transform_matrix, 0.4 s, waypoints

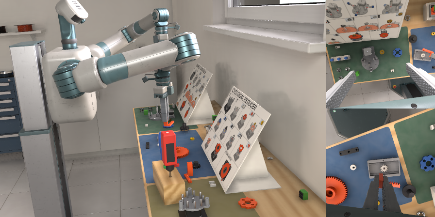R 444 49 99, 1 0 -100, 47 88 1, 9. L 485 320 311, 0 -1 -100, 1 -100 1, 128. Base. Camera 266 -1530 606, 10 96 -28, 99 -13 -6
right matrix: -0.882 0.471 0.008 0.444 0.471 0.882 0.002 0.049 -0.006 0.006 -1.000 0.099; gripper: 0.009
left matrix: 1.000 0.009 0.001 0.485 0.009 -1.000 -0.006 0.320 0.001 0.006 -1.000 0.311; gripper: 0.128
base: 0.000 0.000 0.000

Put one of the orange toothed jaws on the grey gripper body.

right matrix: -0.965 0.263 0.002 0.424 0.263 0.965 0.000 0.023 -0.002 0.001 -1.000 0.061; gripper: 0.006
left matrix: 1.000 0.010 0.001 0.484 0.010 -1.000 -0.005 0.320 0.001 0.005 -1.000 0.311
